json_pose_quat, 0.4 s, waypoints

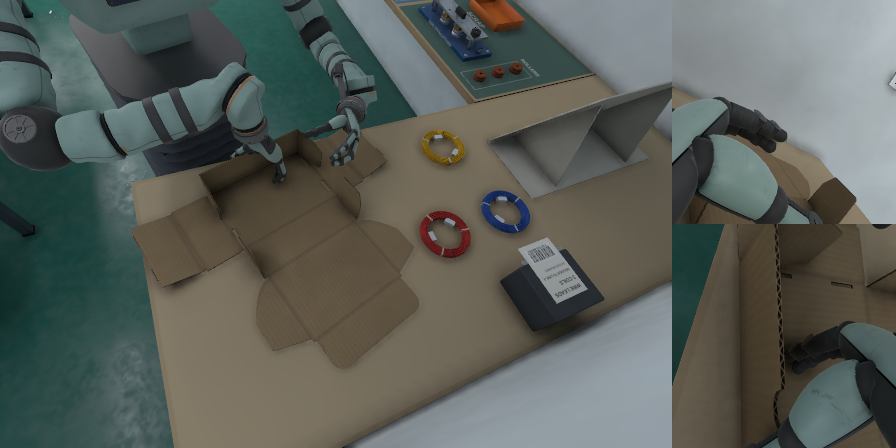R 415 4 36, -32 -31 -90, 64 63 -45, 81, tips 14 -10 103, 18 89 104, 4 87 106. L 498 109 118, 0 -99 -11, -99 1 -17, 79, tips 12 7 104, 18 -84 105, 3 -84 105. Base. Camera 855 -199 628, -34 38 -86, 61 79 10
{"right": {"position": [0.415, 0.004, 0.036], "rotation": [0.087, -0.374, -0.899, 0.212], "gripper": 0.081, "thumb": [0.014, -0.010, 0.103], "index": [0.018, 0.089, 0.104], "middle": [0.004, 0.087, 0.106]}, "left": {"position": [0.498, 0.109, 0.118], "rotation": [0.430, 0.480, -0.568, 0.512], "gripper": 0.079, "thumb": [0.012, 0.007, 0.104], "index": [0.018, -0.084, 0.105], "middle": [0.003, -0.084, 0.105]}, "base": [0.000, 0.000, 0.000]}

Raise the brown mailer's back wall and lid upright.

{"right": {"position": [0.416, 0.002, 0.029], "rotation": [0.095, -0.373, -0.896, 0.222], "thumb": [0.012, -0.006, 0.105], "index": [0.018, 0.090, 0.104], "middle": [0.004, 0.097, 0.105]}, "left": {"position": [0.572, 0.109, 0.127], "rotation": [0.542, 0.610, -0.416, 0.401], "gripper": 0.071, "thumb": [0.013, -0.002, 0.106], "index": [0.018, -0.078, 0.106], "middle": [0.003, -0.080, 0.105]}}
